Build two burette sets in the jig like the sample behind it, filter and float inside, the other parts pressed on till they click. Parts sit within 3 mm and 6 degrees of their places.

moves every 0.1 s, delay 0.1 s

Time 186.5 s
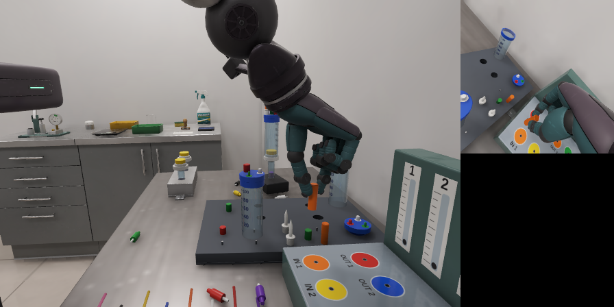C514 R530533340500600500595500532000t515536625i516557625m507545563r490543556l478541551e446417312

R498500505
R496501512500500499500
R494507523500500498500
R491514532501500497500
R491519535501500497500
R491522533501500497500
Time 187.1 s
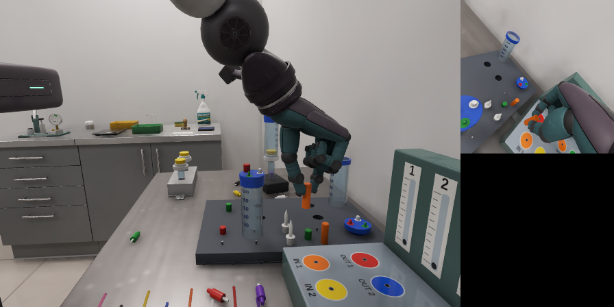C514 R529535345502600500595498532000t515536625i516557625m507545563r490543556l478541551e448416316

R493520525501500497500
R495517517
R497510509
hold
hold
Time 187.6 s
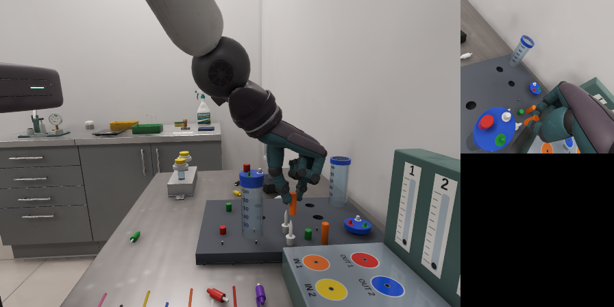C514 R526542355505600502595495531000t515536625i516557625m507545563r490543556l478541551e454419322

R498500500
hold
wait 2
R499492500
R499485500
R499477499
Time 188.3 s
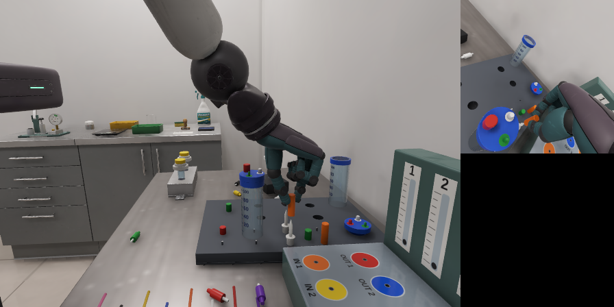C514 R526543355505600502595495531000t515536625i516557625m507545563r490543556l478541551e454419323

R498474495
R496474485500500502500
R493478475499500503500
R491485468499500504500
R490491467499500503500
